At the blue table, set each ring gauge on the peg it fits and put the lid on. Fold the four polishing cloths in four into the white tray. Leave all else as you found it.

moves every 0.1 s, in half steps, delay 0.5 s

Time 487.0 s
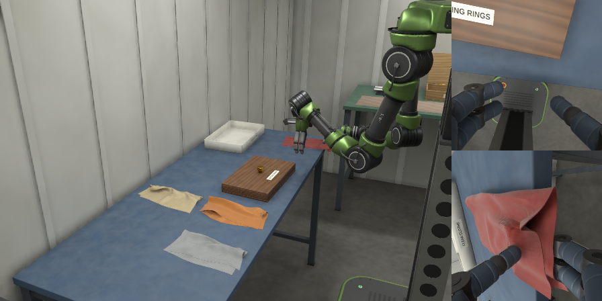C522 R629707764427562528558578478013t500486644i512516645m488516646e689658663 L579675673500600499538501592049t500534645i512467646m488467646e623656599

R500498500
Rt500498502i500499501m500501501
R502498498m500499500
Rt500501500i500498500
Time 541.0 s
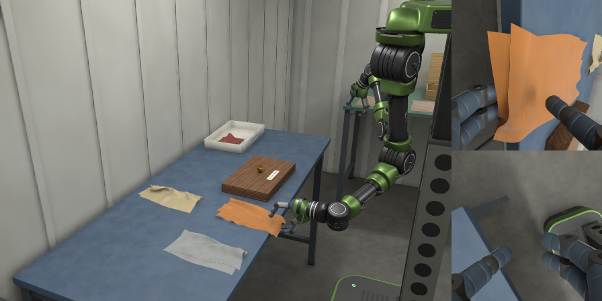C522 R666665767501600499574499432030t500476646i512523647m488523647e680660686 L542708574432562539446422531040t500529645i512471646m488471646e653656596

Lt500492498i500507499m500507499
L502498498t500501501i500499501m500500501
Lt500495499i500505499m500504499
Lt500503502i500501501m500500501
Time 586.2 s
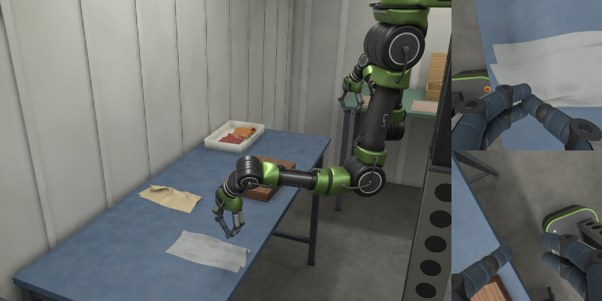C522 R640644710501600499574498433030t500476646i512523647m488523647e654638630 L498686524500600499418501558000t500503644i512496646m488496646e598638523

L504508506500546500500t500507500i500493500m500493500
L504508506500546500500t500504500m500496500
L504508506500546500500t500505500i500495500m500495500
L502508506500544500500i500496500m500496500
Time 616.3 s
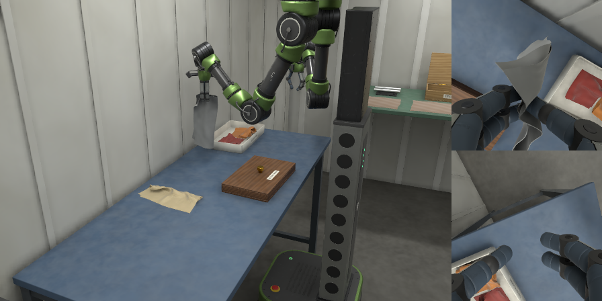C522 R594644823501600499574498433030t500476646i512523647m488523647e608638742 L473630721500600502504498600000t500506643i512494645m488494645e527628662

L532500567500516500500
L530500563500514500500
L530500561500514500500
L528500559500512502500
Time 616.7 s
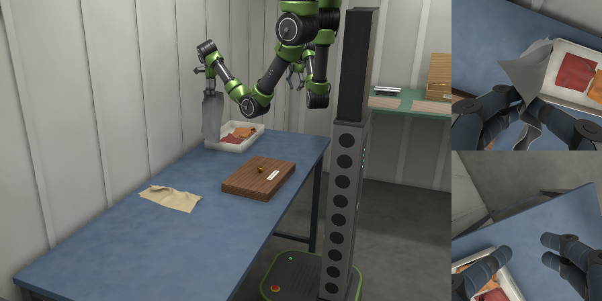C522 R594644823501600499574498433030t500476646i512523647m488523647e608638742 L480630738500600501521499598000t500506643i512494645m488494645e527624671

L526502555500512502500
L524504547500510502500
L521506541
L517508531502504500500
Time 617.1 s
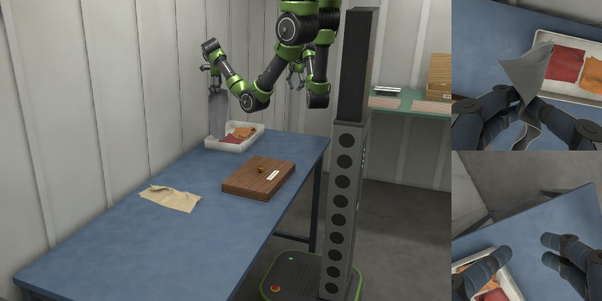C522 R594644823501600499574498433030t500476646i512523647m488523647e608638742 L486630751501600500531499595000t500506643i512494645m488494645e527621678

L515510527502504500500
L513510526502504500500
L513510524500504500500
L511506516
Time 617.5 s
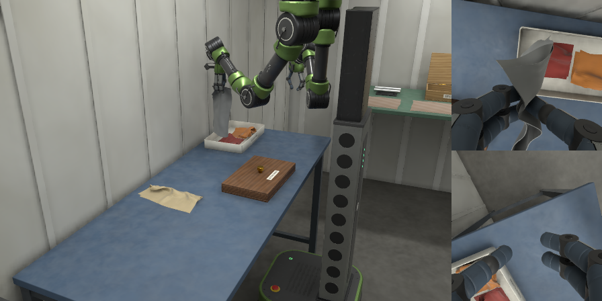C522 R594644823501600499574498433030t500476646i512523647m488523647e608638742 L491631761500600500538500593000t500506643i512494645m488494645e528618684

hold
hold
hold
hold
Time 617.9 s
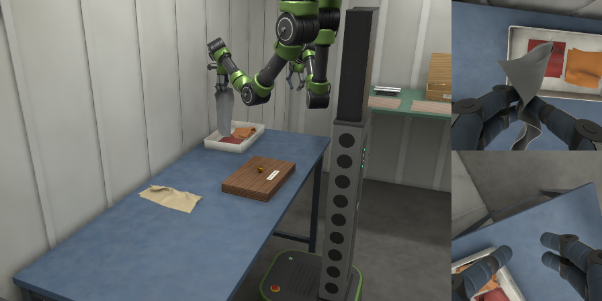C522 R594644823501600499574498433030t500476646i512523647m488523647e608638742 L493633767500600500540500592000t500506643i512494645m488494645e529617687

hold
hold
L502498496
hold
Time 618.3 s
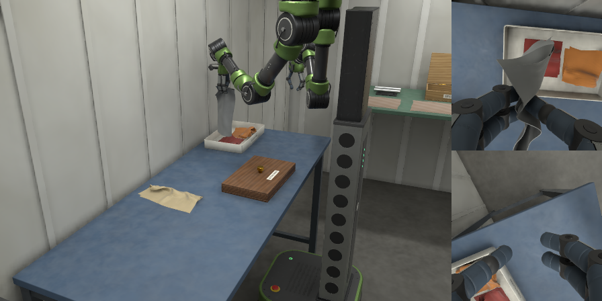C522 R594644823501600499574498433030t500476646i512523647m488523647e608638742 L495634770500600500541500591000t500506643i512494645m488494645e529616688

hold
L500498496
hold
hold
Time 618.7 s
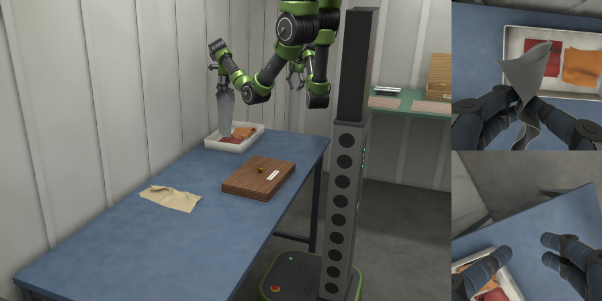C522 R594644823501600499574498433030t500476646i512523647m488523647e608638742 L494634770500600500541500591000t500506643i512494645m488494645e529616688

hold
hold
hold
L502498496
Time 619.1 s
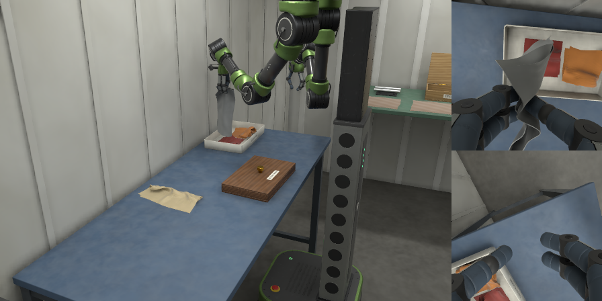C522 R594644823501600499574498433030t500476646i512523647m488523647e608638742 L495634769500600500541500591000t500506643i512494645m488494645e529616688

hold
hold
hold
hold
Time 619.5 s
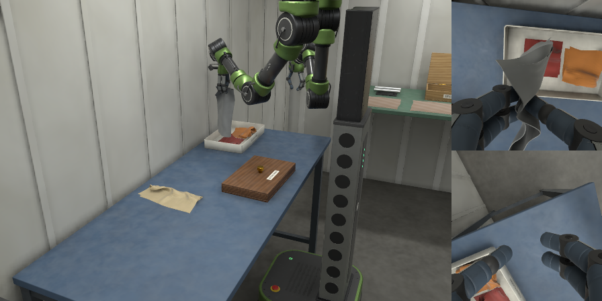C522 R594644823501600499574498433030t500476646i512523647m488523647e608638742 L494634769500600500541500591000t500506643i512494645m488494645e529616688

hold
hold
hold
hold
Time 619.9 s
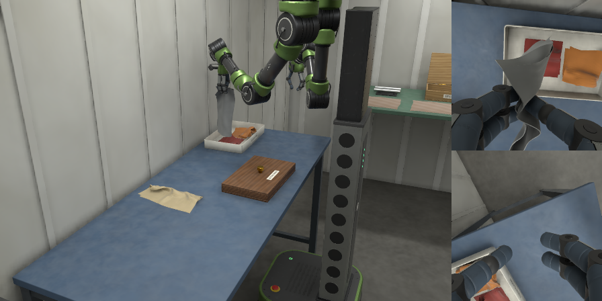C522 R594644823501600499574498433030t500476646i512523647m488523647e608638742 L494634769500600500541500591000t500506643i512494645m488494645e529616688

hold
L502500496
L506508494
L510518490
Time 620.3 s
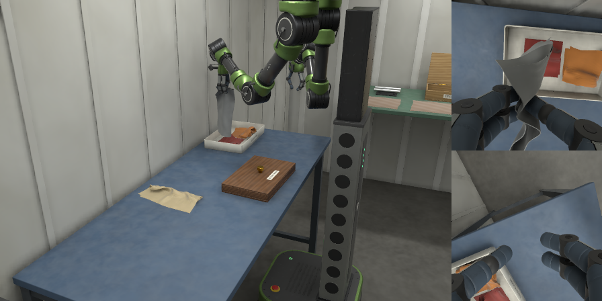C522 R594644823501600499574498433030t500476646i512523647m488523647e608638742 L494634769500600500541500591000t500506643i512494645m488494645e529616688

L514524488
L514526490
L514526494
L512526500
L512524506
L512522512
L513522516
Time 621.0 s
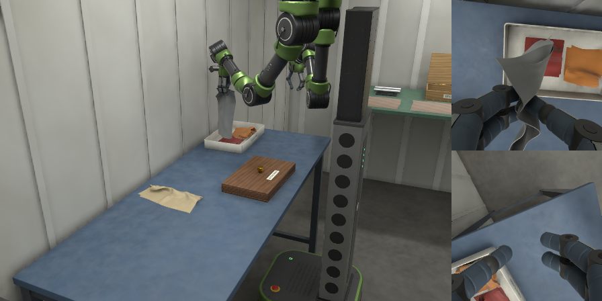C522 R594644823501600499574498433030t500476646i512523647m488523647e608638742 L496636768500600500541500591000t500506643i512494645m488494645e530618686

L513522518
L513520518
L513518520
L513518520
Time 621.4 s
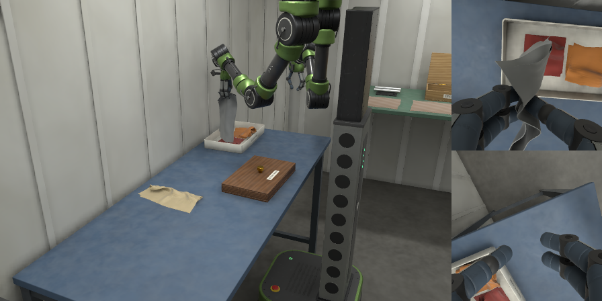C522 R594644823501600499574498433030t500476646i512523647m488523647e608638742 L498641768500600500541500591000t500506643i512494645m488494645e532619685

L511518522
L513518522
L511518522
L513518522
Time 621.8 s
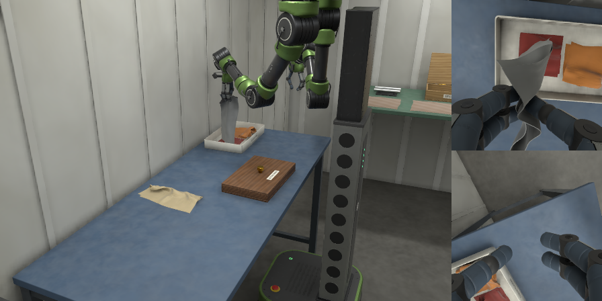C522 R594644823501600499574498433030t500476646i512523647m488523647e608638742 L500645772500600500541500591000t500506643i512494645m488494645e533619686

L513518520
L513518522
L511516520
L508510514
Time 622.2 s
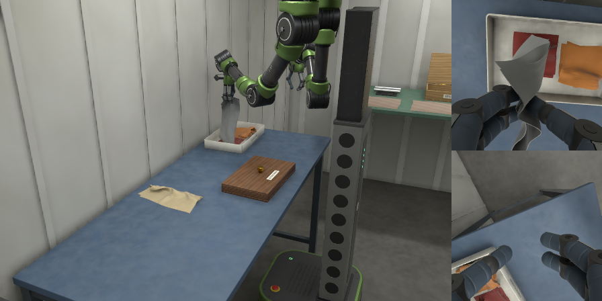C522 R594644823501600499574498433030t500476646i512523647m488523647e608638742 L501649776500600500541500591000t500506643i512494645m488494645e534618687

hold
hold
hold
hold
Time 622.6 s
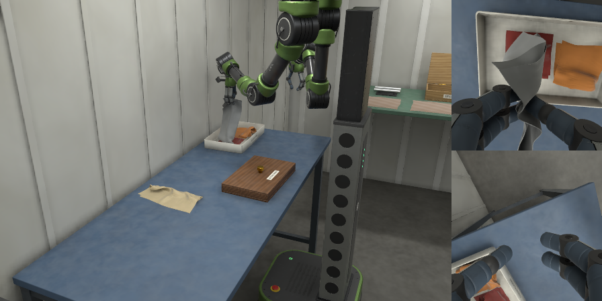C522 R594644823501600499574498433030t500476646i512523647m488523647e608638742 L503652780500600500541500591000t500506643i512494645m488494645e535617689

hold
hold
hold
hold
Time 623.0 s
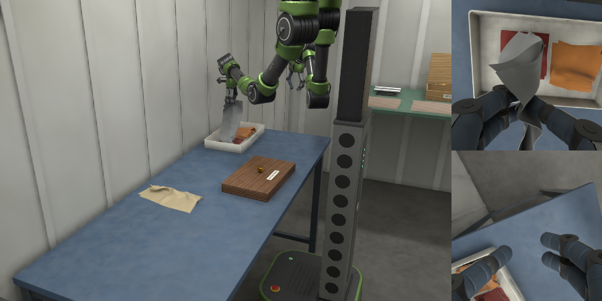C522 R594644823501600499574498433030t500476646i512523647m488523647e608638742 L504654782500600500541500591000t500506643i512494645m488494645e535617690

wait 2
L498482488
L493466480
L489454474
L489450474
L491452474
L491454472
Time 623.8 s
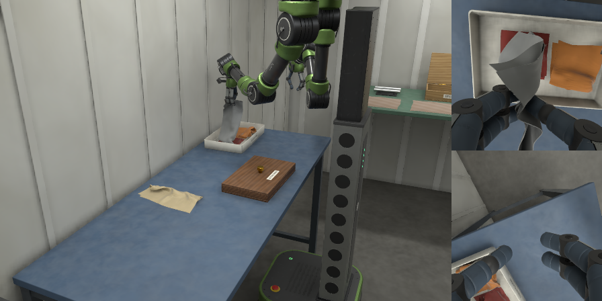C522 R594644823501600499574498433030t500476646i512523647m488523647e608638742 L504654782500600500541500591000t500506643i512494645m488494645e535617690

L489460470
L489466466
L487474464
L487480462
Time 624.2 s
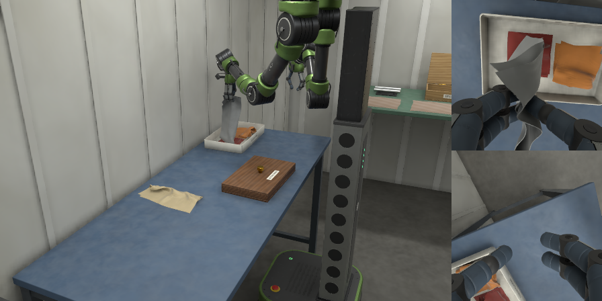C522 R594644823501600499574498433030t500476646i512523647m488523647e608638742 L503646778500600500541500591000t500506643i512494645m488494645e534617689

L487484462
L485486463
L487490464
L487494466
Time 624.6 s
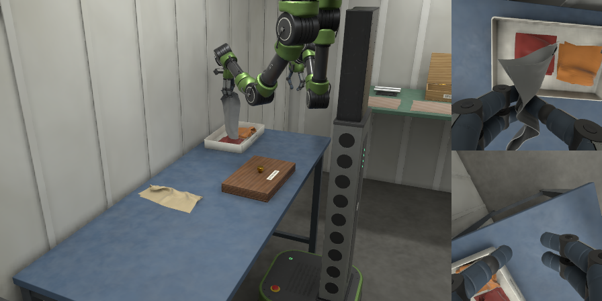C522 R594644823501600499574498433030t500476646i512523647m488523647e608638742 L500640774500600500541500591000t500506643i512494645m488494645e533617688

L489498468
L489502470
L491506472
L491510474
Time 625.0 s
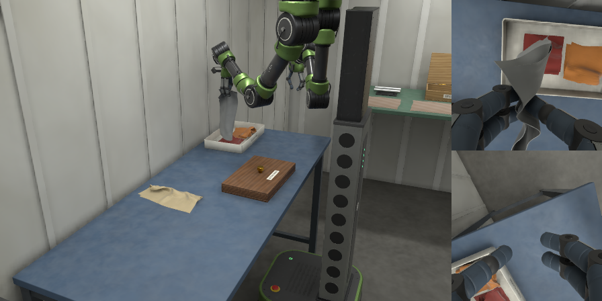C522 R594644823501600499574498433030t500476646i512523647m488523647e608638742 L498637768500600500541500591000t500506643i512494645m488494645e532619686

L491510474
L493510476
L493512480
L495514484
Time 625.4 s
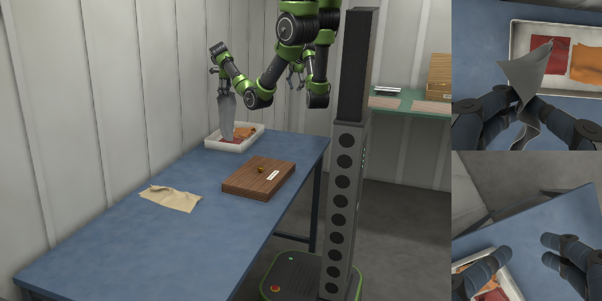C522 R594644823501600499574498433030t500476646i512523647m488523647e608638742 L496637763500600500541500591000t500506643i512494645m488494645e531620683

L498516488
L500518492
L500520494
L500520496
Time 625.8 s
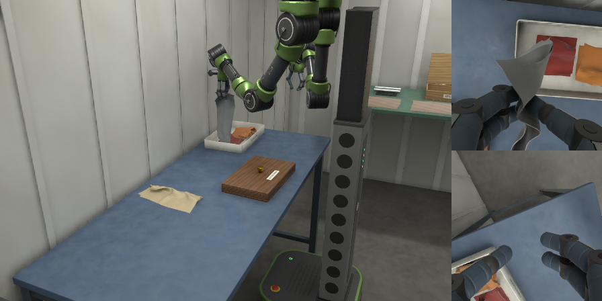C522 R594644823501600499574498433030t500476646i512523647m488523647e608638742 L494639759500600500541500591000t500506643i512494645m488494645e531622680

L500520496
L502520498
L502520498
L502520498
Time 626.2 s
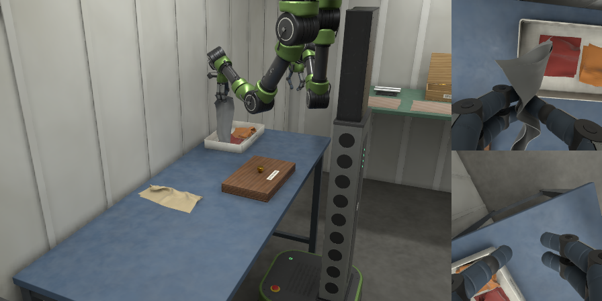C522 R594644823501600499574498433030t500476646i512523647m488523647e608638742 L493642758500600500541500591000t500506643i512494645m488494645e532623678

L502520498
L502520500
L504520502
L504518504
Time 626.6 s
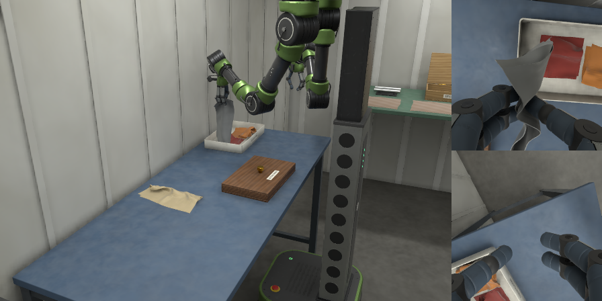C522 R594644823501600499574498433030t500476646i512523647m488523647e608638742 L493646757500600500541500591000t500506643i512494645m488494645e533624677

L504518504
L504516504
L504512502
hold
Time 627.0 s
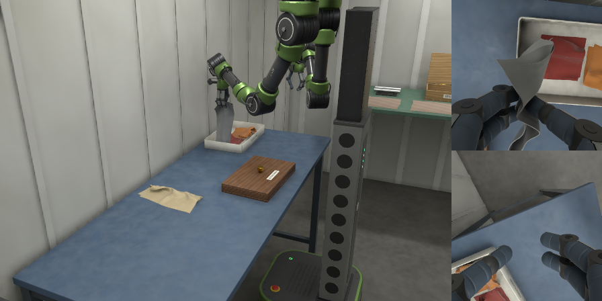C522 R594644823501600499574498433030t500476646i512523647m488523647e608638742 L493650758500600500541500591000t500506643i512494645m488494645e533625676

hold
hold
hold
hold
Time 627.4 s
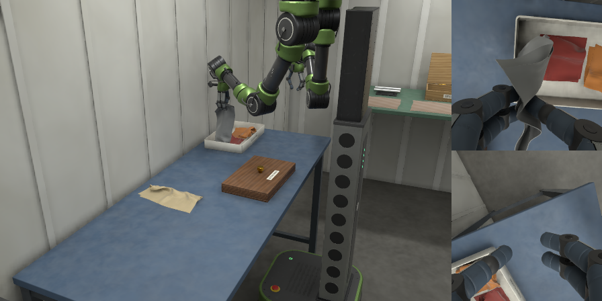C522 R594644823501600499574498433030t500476646i512523647m488523647e608638742 L494653759500600500541500591000t500506643i512494645m488494645e534625676

hold
L504502506
L508506514
L513508520
L513508522
L513506526
L513506528
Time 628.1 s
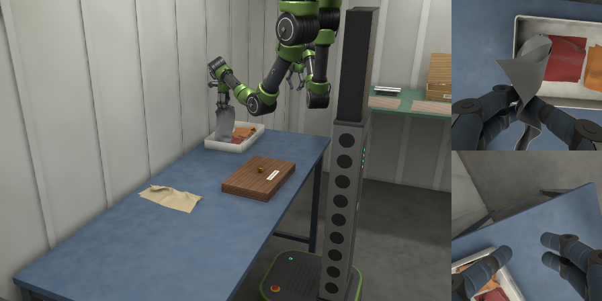C522 R594644823501600499574498433030t500476646i512523647m488523647e608638742 L494654759500600500541500591000t500506643i512494645m488494645e534625676

L515502531
L517502533
L517500535
L517500535
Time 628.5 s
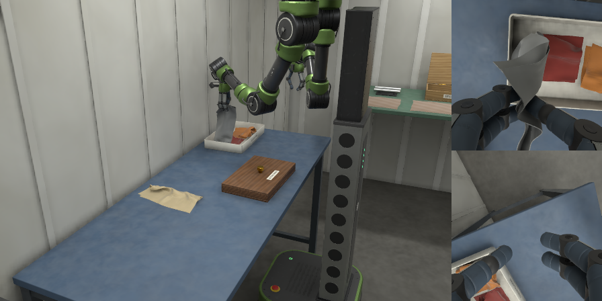C522 R594644823501600499574498433030t500476646i512523647m488523647e608638742 L496655762500600500541500591000t500506643i512494645m488494645e535624678

L517500537
L517500535
L515500535502500500500
L517500535
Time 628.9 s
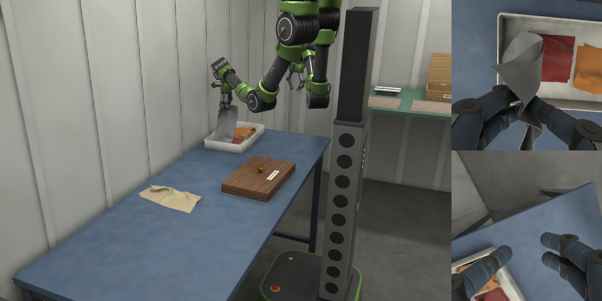C522 R594644823501600499574498433030t500476646i512523647m488523647e608638742 L498656768500600500541500591000t500506643i512494645m488494645e535623681

L515500533
L515500533
L515502529
L515500529
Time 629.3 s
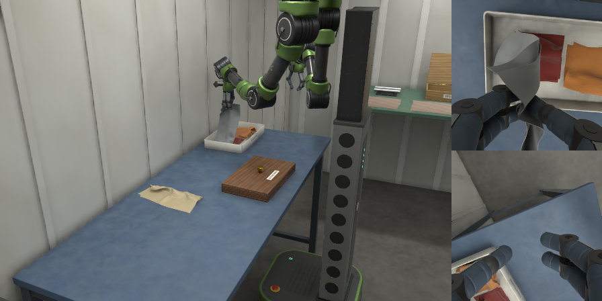C522 R594644823501600499574498433030t500476646i512523647m488523647e608638742 L501657775500600500541500591000t500506643i512494645m488494645e535620685

L513500528
L513502528
L513500528
L513502528
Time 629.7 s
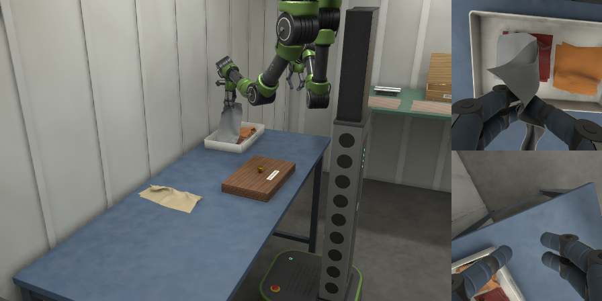C522 R594644823501600499574498433030t500476646i512523647m488523647e608638742 L503657781500600500541500591000t500506643i512494645m488494645e535617690

L513500528
L513500528
L515502527
L513500528
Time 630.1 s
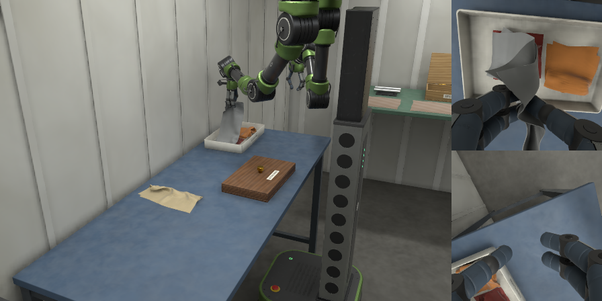C522 R594644823501600499574498433030t500476646i512523647m488523647e608638742 L506657787500600500541500591000t500506643i512494645m488494645e535614693

L509500518
hold
hold
hold
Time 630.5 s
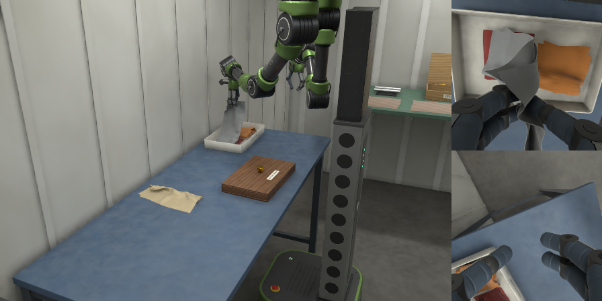C522 R594644823501600499574498433030t500476646i512523647m488523647e608638742 L508658792500600500541500591000t500506643i512494645m488494645e535611697

hold
hold
hold
L502506502
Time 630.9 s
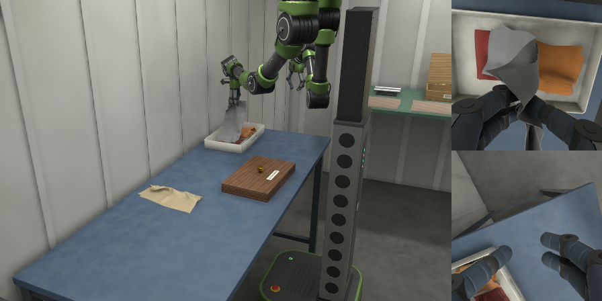C522 R594644823501600499574498433030t500476646i512523647m488523647e608638742 L509658796500600500541500591000t500506643i512494645m488494645e535608700

L504514508
L504522512
L504522514
L502522514
L502522514
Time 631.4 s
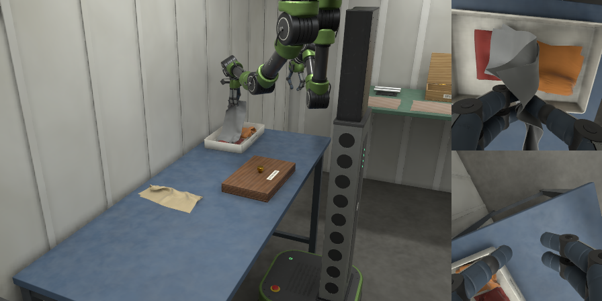C522 R594644823501600499574498433030t500476646i512523647m488523647e608638742 L509658796500600500541500591000t500506643i512494645m488494645e535608700

L502524510
L504524510
L502522508
L502524508
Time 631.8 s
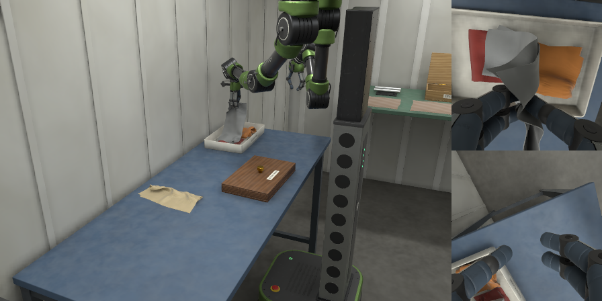C522 R594644823501600499574498433030t500476646i512523647m488523647e608638742 L510662799500600500541500591000t500506643i512494645m488494645e535607702

L502524508
L502524508
hold
hold
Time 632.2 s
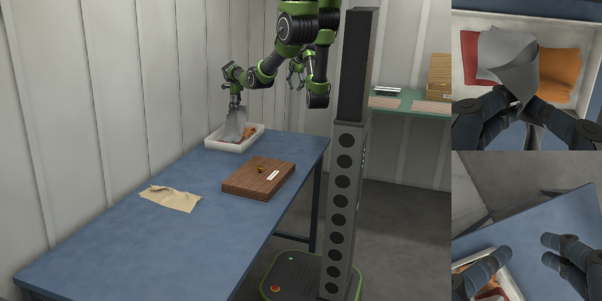C522 R594644823501600499574498433030t500476646i512523647m488523647e608638742 L510667801500600500541500591000t500506643i512494645m488494645e535603705

L502500496
hold
hold
hold
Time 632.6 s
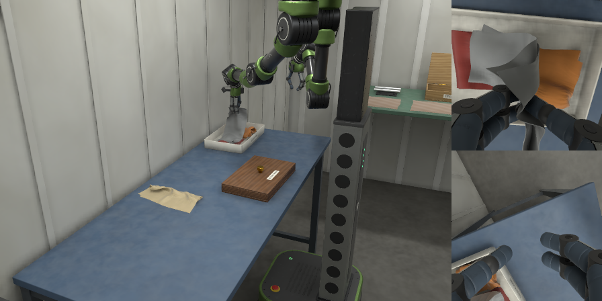C522 R594644823501600499574498433030t500476646i512523647m488523647e608638742 L510671803500600500541500591000t500506643i512494645m488494645e534600707

hold
hold
hold
L491504480512500496500
L481510465524500489500
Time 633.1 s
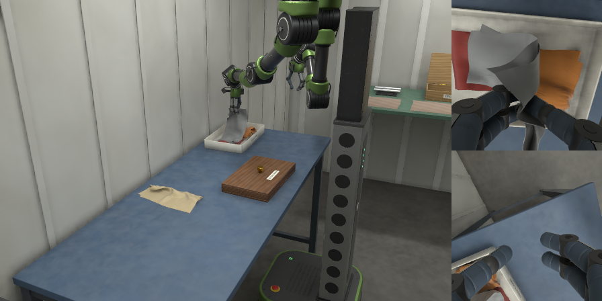C522 R594644823501600499574498433030t500476646i512523647m488523647e608638742 L510672803500600500541500591000t500506643i512494645m488494645e534599708

L472518449532500487500
L470518447533500485500
L470522447532500487500
L472524451530500487500
L472526455528500489500
L475528459526500489500
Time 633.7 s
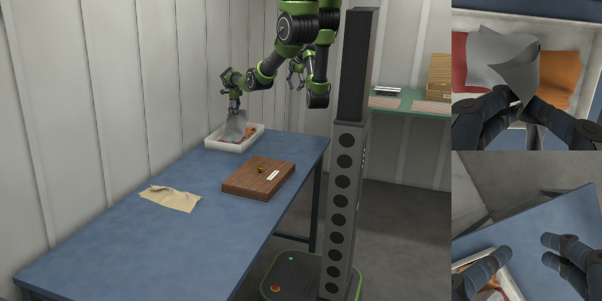C522 R594644823501600499574498433030t500476646i512523647m488523647e608638742 L508673801504600508541491591000t500506643i512494645m488494645e534605703

L477530461522500489500
L479530465518500491500
L481532467514500494500
L483532471512500496500
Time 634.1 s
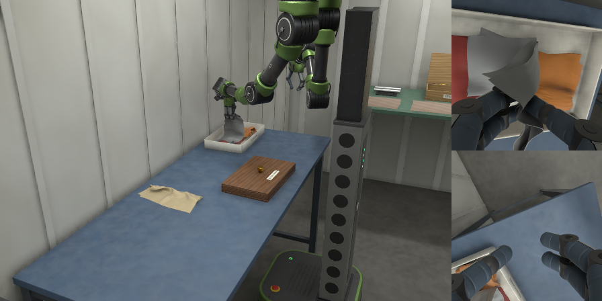C522 R594644823501600499574498433030t500476646i512523647m488523647e608638742 L503677793512596526539471587000t500506643i512494645m488494645e533617689

L487532470510500496500
L487530474508500496500
L491520480506500498500
hold
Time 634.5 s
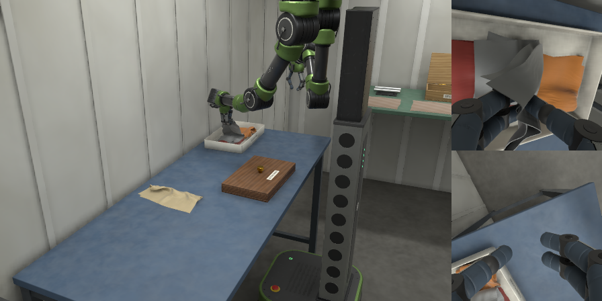C522 R594644823501600499574498433030t500476646i512523647m488523647e608638742 L499682787517591538537458583000t500505643i512494645m488494645e531621682

hold
hold
hold
L502498498
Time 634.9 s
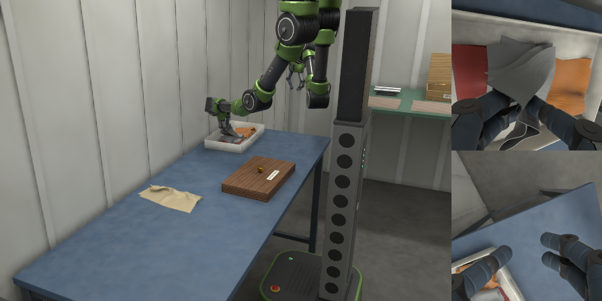C522 R594644823501600499574498433030t500476646i512523647m488523647e608638742 L496688783520588543536453580000t500505643i512494645m488494645e530622679

L502502498
L502508500
L504516500
L504520500
L504522500
L502520500
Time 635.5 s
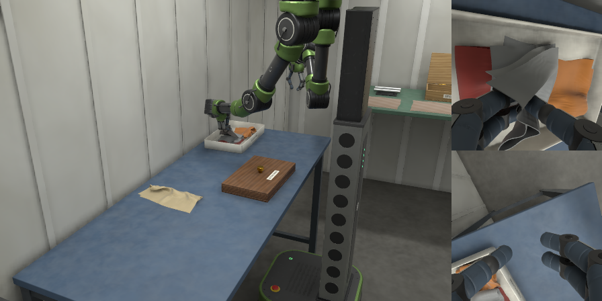C522 R594644823501600499574498433030t500476646i512523647m488523647e608638742 L496689782520588544536452580000t500505643i512494645m488494645e530622678

L502516500
hold
hold
hold
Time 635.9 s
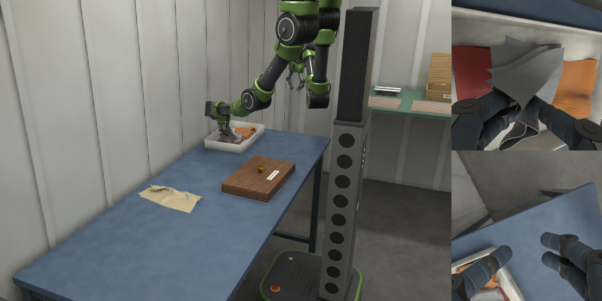C522 R594644823501600499574498433030t500476646i512523647m488523647e608638742 L496692782520588544536452580000t500505643i512494645m488494645e529621679

L502498496
hold
Lt500487493i500510495m500511495
L502498498t500498498i500501498m500502498
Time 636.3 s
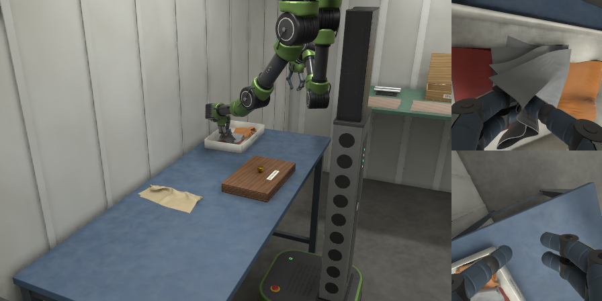C522 R594644823501600499574498433030t500476646i512523647m488523647e608638742 L497695783520588544536452580000t500505643i512494645m488494645e528620681

Lt500511502i500490501m500490501
Lt500516503i500485502m500485502
Lt500517503i500485502m500484502
Lt500509502i500492501m500491501
Lm500497500
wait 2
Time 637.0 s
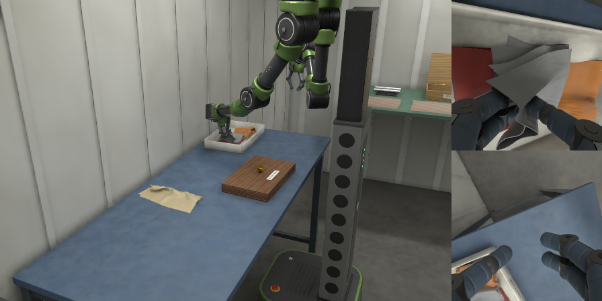C522 R594644823501600499574498433030t500476646i512523647m488523647e608638742 L497695783520588544536452580000t500507642i512492645m488493645e528620681

hold
L498494488498500500500
L493488480
L491484472496500502500
L489480472496500502500
L489480472496500502500
